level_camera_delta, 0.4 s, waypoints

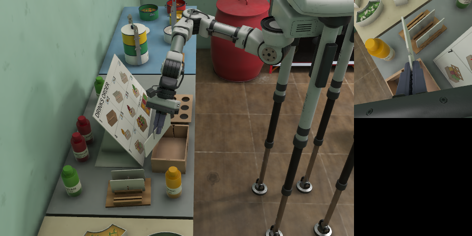R -99 872 949, -26 81 -52, -90 0 44, 2. Base. Camera 1065, -2 65 76, 100 3 0

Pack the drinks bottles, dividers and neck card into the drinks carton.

R541556561501460500498 B500500500
